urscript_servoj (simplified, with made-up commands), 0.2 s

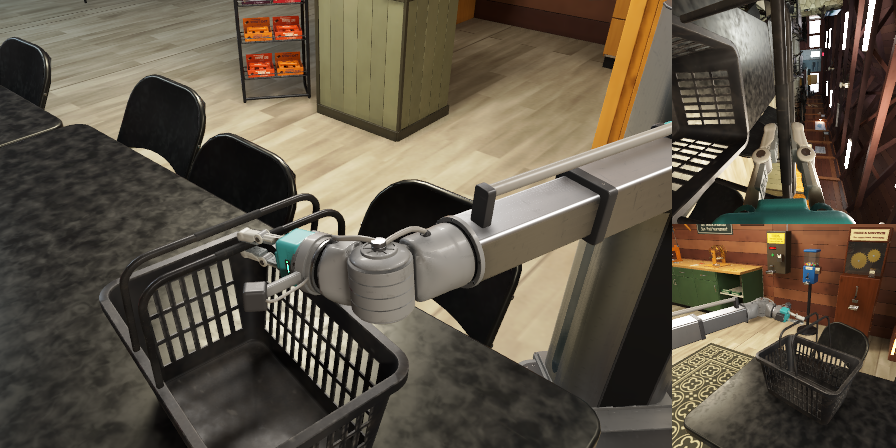R joints 63 172 172 -79 -67 -2, 306 -877 1148, -63 -76 -18, -15 -10 98, 10. Torso joints 676. Camera 900 -800 1578, -83 4 -56, 5 100 0
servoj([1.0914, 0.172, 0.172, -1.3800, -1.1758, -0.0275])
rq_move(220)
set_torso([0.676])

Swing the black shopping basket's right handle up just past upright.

servoj([1.1235, 0.173, 0.173, -1.3653, -1.1470, -0.0371])
rq_move(229)
